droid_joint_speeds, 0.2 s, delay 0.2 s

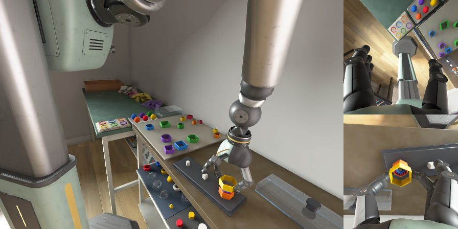R joints 74 129 -130 116 -37 -10 15, 44 -563 67, 1 1 -100, 61 79 1, 43, tips 0 -31 145, 23 78 145, 0 29 146, -23 88 141. L joints 140 31 -111 126 -69 37 -85, 394 115 441, 0 0 -100, 0 -100 0, 126, tips 0 76 145, 23 -74 147, 0 -74 147, -23 -74 147. Torso joints 850. Camera -372 -467 435, 91 21 -36, 24 -97 4

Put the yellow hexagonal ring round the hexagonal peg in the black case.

[0.10, -0.10, -0.19, -0.12, 0.12, -0.02, -0.02, 0.78, 0.000, 0.000, 0.000, 0.000, 0.000, 0.000, 0.000, 0.000, 0.000, 0.000, 0.000, 0.000, 0.00, 0.00, 0.00, 0.00, 0.00, 0.00, 0.00, 0.00, 0.000, 0.000, 0.000, 0.000, 0.000, 0.000, 0.000, 0.000, 0.000, 0.000, 0.000, 0.000, 0.000]
